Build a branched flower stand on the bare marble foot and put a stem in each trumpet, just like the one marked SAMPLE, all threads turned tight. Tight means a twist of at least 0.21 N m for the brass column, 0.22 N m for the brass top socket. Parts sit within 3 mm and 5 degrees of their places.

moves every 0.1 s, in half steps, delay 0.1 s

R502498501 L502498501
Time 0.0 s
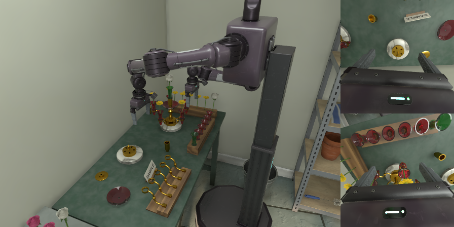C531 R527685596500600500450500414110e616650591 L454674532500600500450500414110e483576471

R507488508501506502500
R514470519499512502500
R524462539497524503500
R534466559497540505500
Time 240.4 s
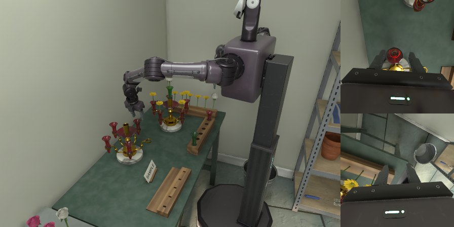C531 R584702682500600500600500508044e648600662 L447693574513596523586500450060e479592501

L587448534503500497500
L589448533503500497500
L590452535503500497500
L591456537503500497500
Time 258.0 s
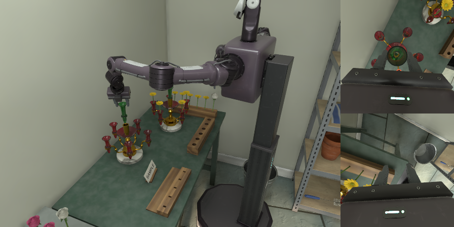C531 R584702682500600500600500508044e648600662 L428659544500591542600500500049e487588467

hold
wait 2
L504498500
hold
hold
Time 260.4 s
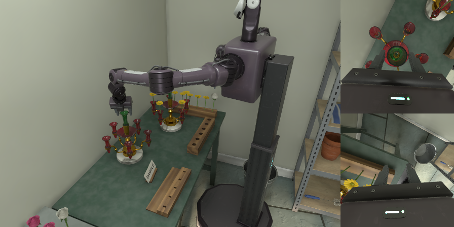C531 R584702682500600500600500508044e648600662 L429673544500591542600500500060e486593468

L502474499
L508454504500500500464
L530452523504502500500e505482492
L554458542508502499460
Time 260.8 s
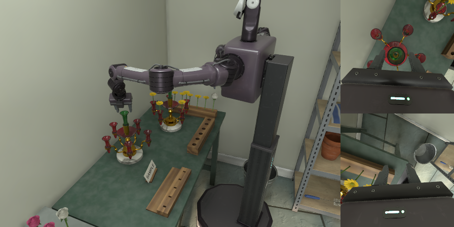C531 R584702682500600500600500508044e648600662 L431666546500590543600500499060e487590466

L572466554510502498460
L581470563511502500460
L584472565510502498464
L584474565512504498500
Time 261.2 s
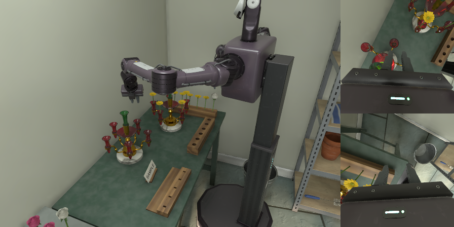C531 R584702682500600500600500508044e648599662 L448659560501587550600500498020e489591462

L584474565513504500500
L584472565513502500500
L584472565512502498500e492492514
L584474565512504498500e489488517
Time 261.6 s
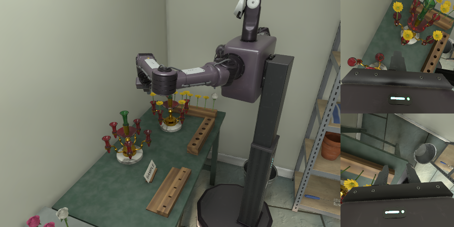C531 R584702682500600500600500508044e648599662 L467653575503582558600499496000e489591463

L584472565513504500500
L584472565513504500500
L583472563512502498500
L583472563512502498500
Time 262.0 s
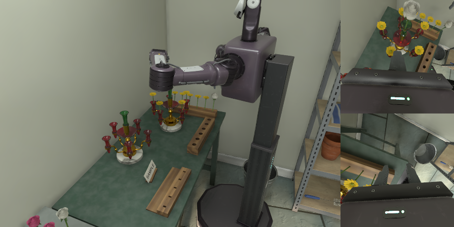C531 R584702682500600500600500508044e648599662 L485647590505576564600499494000e486589470

L583472563513504500500
L583472563513504500500e482484554
L583474563512502498500
L583478563512502498500
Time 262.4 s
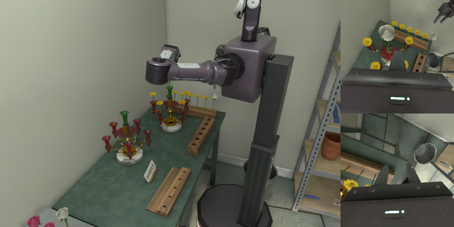C531 R584702682500600500600500508044e648599662 L504641605507570571600498491000e482586482

L579502558513502500500
L576532555513502500500
L568554549511502500500
L562566545511502500500e494542575
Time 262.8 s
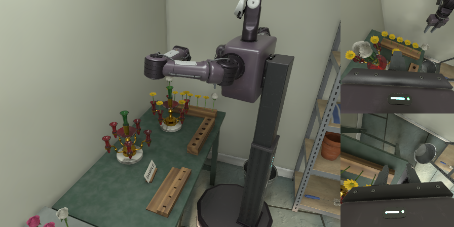C531 R584702682500600500600500508044e648599662 L519645616509565576599498490000e479588495

L562570545511502500500e500550573
L562570545509502501500e505556575
L561572543508502499500e512558572
L559572544510502498500
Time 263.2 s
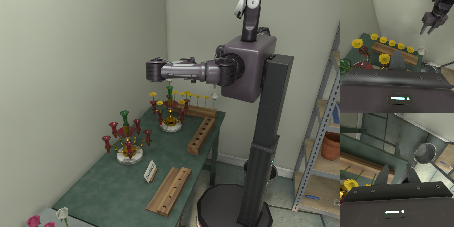C531 R584702682500600500600500508044e648599662 L535663629510559580599499488000e480602516

L559574544511502500500
L557574543509500501524
L550580537509500501500
L543590529507502502500
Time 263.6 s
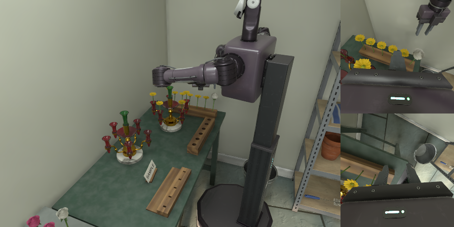C531 R584702683500600500600500508044e648599662 L548680639511553584599499488000e486616530

L529598519504502500500
L517602511504500500500
L511604507e540554528
L510598509503500501500
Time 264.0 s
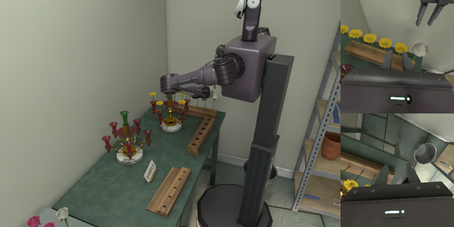C531 R584702682500600500600500508044e648600662 L553702643511551585599499487024e495629537

L509574514
L507552519
L505536524
L504522522
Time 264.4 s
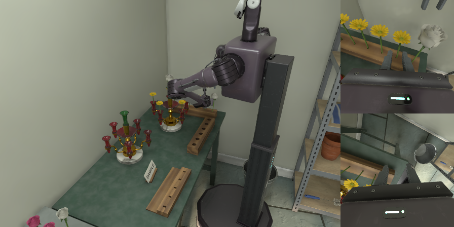C531 R584702682500600500600500508044e648600662 L555714648511550586599500487024e502636541

L502510512
hold
hold
hold
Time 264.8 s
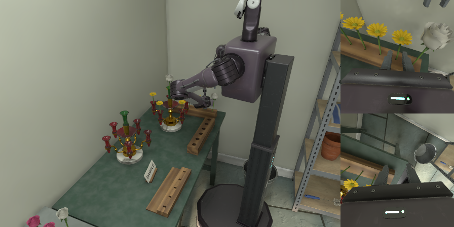C531 R584702683500600500600500508044e648600662 L555716650511550586599500487024e505638543

hold
hold
L497498497
hold
hold
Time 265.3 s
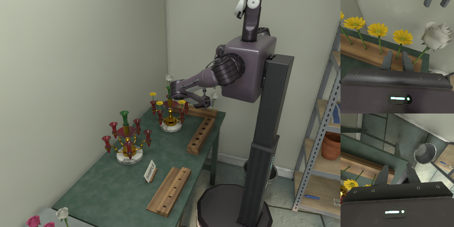C531 R584702682500600500600500508044e648600662 L555716650511550586599500487024e505638543

hold
L503504507
L504510518
L507514523
L507514523
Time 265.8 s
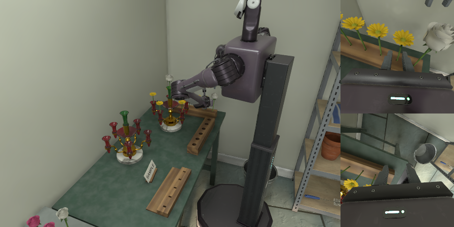C531 R584702682500600500600500508044e648600662 L555718653511550586599500487024e508640545

L505510519
L504508516
L503504507e516512503
hold
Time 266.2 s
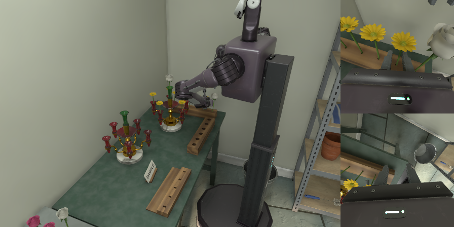C531 R584702683500600500600500508044e648600662 L556721658511550586599500487024e512641547

L500498496
L500498496500500500483
hold
hold
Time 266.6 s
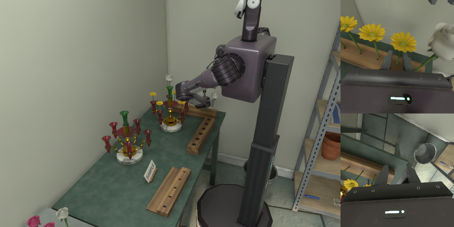C531 R584702682500600500600500508044e648599662 L556721658511551586599500487024e512642546

L501498497
hold
hold
L501494497
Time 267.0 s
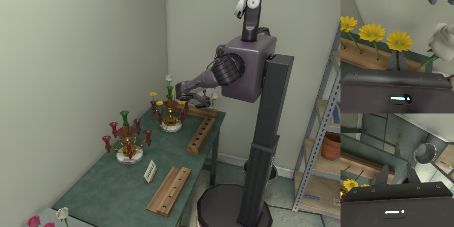C531 R584702682500600500600500508044e648599662 L556721658511551586599500487005e512642546

L501476497
L499458498
L499448498
L501442497
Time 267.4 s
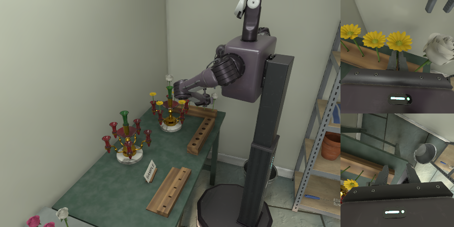C531 R584702682500600500600500508044e648599662 L556713658511550586599500487005e508638546

L499440496
L498436494
L492426490
L486412486
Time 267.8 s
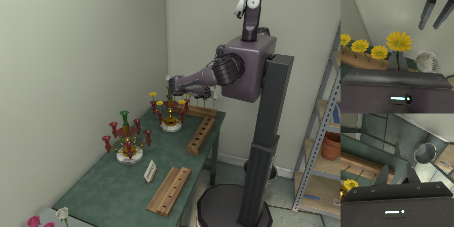C531 R584702682500600500600500508044e648600662 L555699657511551586599500487005e501631544

L478404481502498499500
L474402476
L467406470500498500500
L459410464
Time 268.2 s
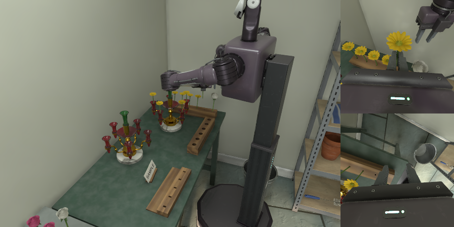C531 R584702682500600500600500508044e648599662 L549678652510550586599500488005e491621537

L453414460500496500500
L452416458500496500500
L452418458500496500500
L450418457500496500500e474450448
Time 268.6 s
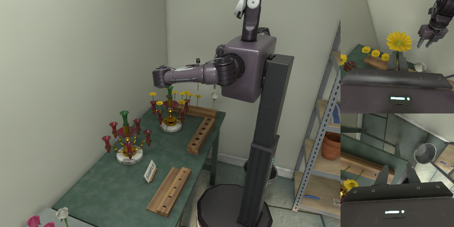C531 R584702682500600500600500508044e648600662 L539659643507550586600500491005e483612525

L446422454500496500500e476448443
L443424451500496500500
L442426449500496500500
L442428449500496500500
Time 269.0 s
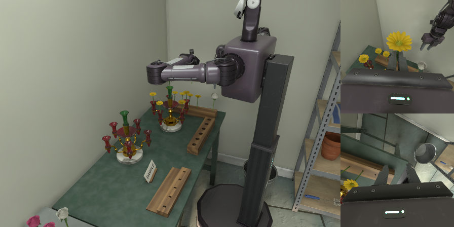C531 R584702682500600500600500508044e648600662 L526642633505550587600500494005e479601510

L441428450497496499500
L441428450497496499500
L441428450500496500500
L441430450500496500500
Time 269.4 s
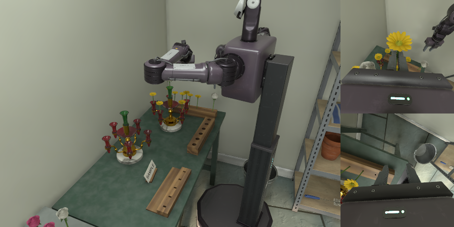C531 R584702682500600500600500508044e648600662 L513626622502550587600500497005e479593494

L437438445500494500500
L431454441500494500500e517486425
L427484436500494500500
L423508433500494500500
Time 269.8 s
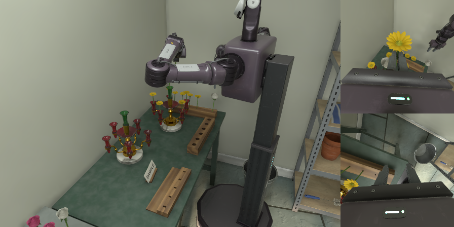C531 R584702682500600500600500508044e647599662 L498616610498550587600500502005e483591476

L422522433
L420524434500496500500
L422524433500494500500
L423524433500494500500
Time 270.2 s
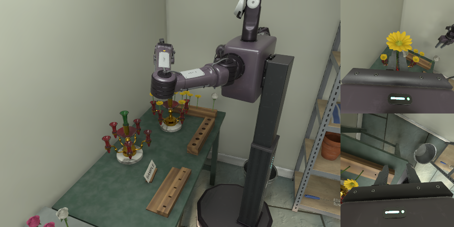C531 R584702682500600500600500508044e647599663 L480622595495550586600500506005e490596460

L423524433500494500500
L423524431500494500500
L421524431500494500500
L422524433500494500500
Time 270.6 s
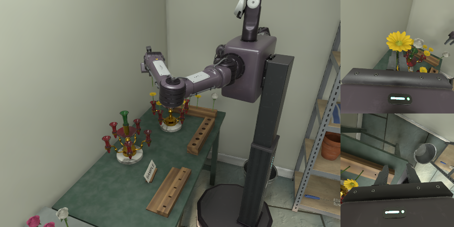C531 R584702682500600500600500508044e647599662 L465626582492550586600500509005e496598452

L424524434500494500500
L423522433500492500500
L423522433500492500500
L423524433500494500500
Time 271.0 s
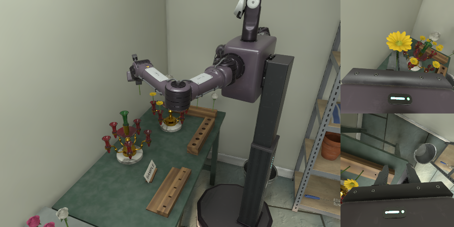C531 R584702682500600500600500508044e647599663 L445632566487550586599500515005e502599446

L423524433500494500500
L422522435500494500500
L424526434498494501500
L425530436498494501500
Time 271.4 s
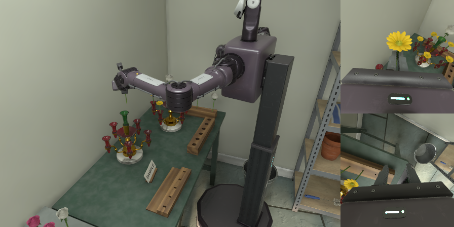C531 R584702682500600500600500508044e647599663 L427638551483550585598500519005e502599446

L430542439500494500500
L436554443e480502520
L443568451500496500500
L447572456501494502500
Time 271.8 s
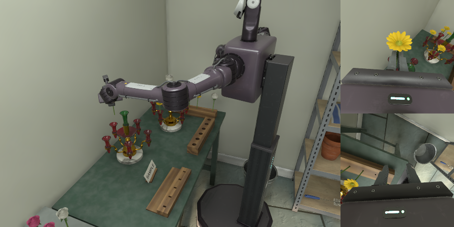C531 R584702682500600500600500508044e647599662 L412650539481550584597500522005e498601450

L454578457
L457572460500496500500
L470562471
L484548485
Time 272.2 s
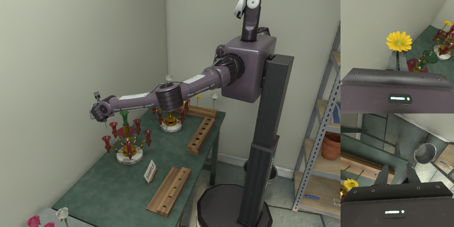C531 R584702682500600500600500508044e648599662 L402667530479550584597499525005e493605457

L495540491499498503500
L500532496
L502516499500498500500
L502504499
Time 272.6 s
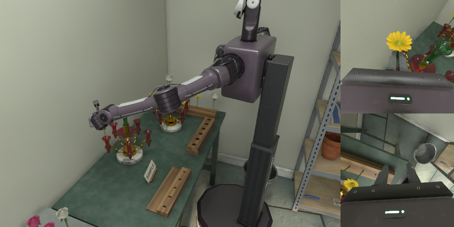C531 R584702682500600500600500508044e648599662 L401674529478550584597500526005e492608459

hold
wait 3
L504496500
hold
hold
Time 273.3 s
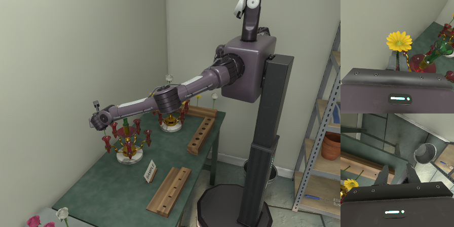C531 R584702682500600500600500508044e648599662 L401674529478550584597500526005e492608458

hold
L503514501
L504530500
L504538500
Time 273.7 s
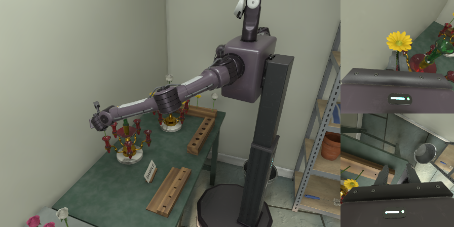C531 R584702682500600500600500508044e648599662 L402676530478550584597500526005e492609459

L503540501
L503544501
L504544500
L503544501498500501500
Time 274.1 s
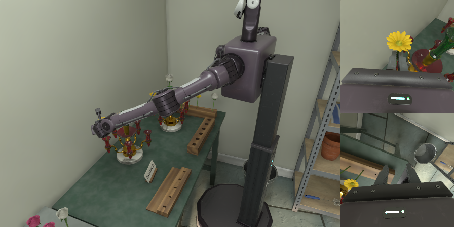C531 R584702682500600500600500508044e648599662 L402687530478550584597500526005e490615463

L503544501
L503538501
L504528499
L502520499
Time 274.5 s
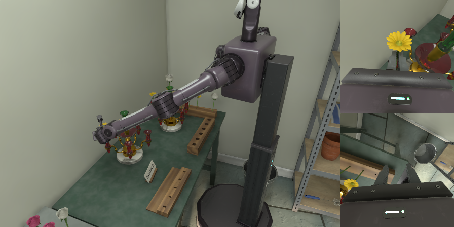C531 R584702682500600500600500508044e648599662 L402696530478551583597500526005e489620468

L502516499
hold
hold
hold
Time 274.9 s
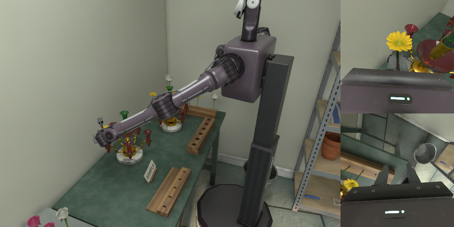C531 R584702682500600500600500508044e648599662 L402698530478551583597500526005e489622469

hold
L503498501500500500508
hold
hold
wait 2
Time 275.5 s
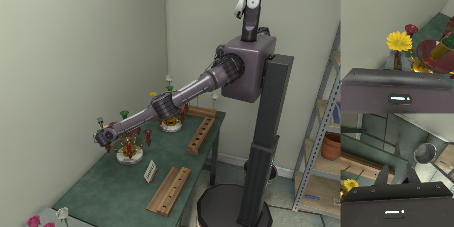C531 R584702682500600500600500508044e648599662 L402698530478551583597500526013e489622469

hold
R497502497500492504480 L506492487
R490504495498478511500 L510480469
R482506492494464517460 L515470454
R476510488492450524460 L518466446
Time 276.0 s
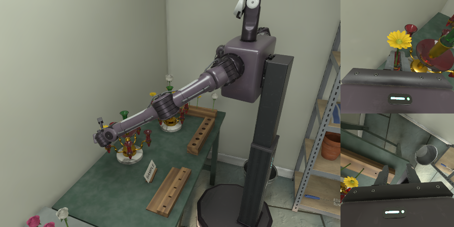C531 R583702682496600499599504516044e649600662 L402697527478551583597500526013e490620466

R471512485492442529460 L522472445496500500500
R469512486492440529470 L531484446488500496500
R470512488495442532500 L541498449478500491500
R470510488497442533500 L546508453469500490500
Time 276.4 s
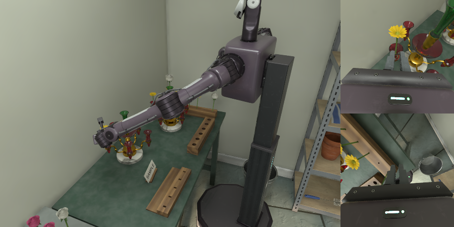C531 R575705679477596486577527558000e650601661 L408691514478557579596500526013e496610454

R472510487501444536500 L552514455465502492500
R469510486504446539500 L553516454464502490500
R471508485505448543500 L553514452464500490500
R472508487507448542500 L553514452462500491500
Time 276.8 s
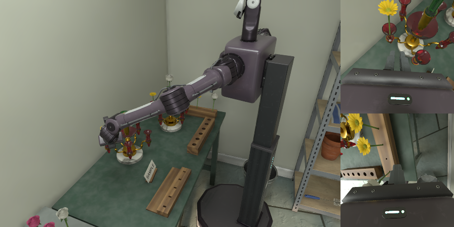C531 R568708676460588473536542583000e648602662 L419694504483577562597500526013e500604448

R472510487510448543524 L553514452464502490500
R472510487512452544500 L551514453464502490500
R472508487515456546500 L551512453464500490500
R472506487518458549500 L551510453464500490500
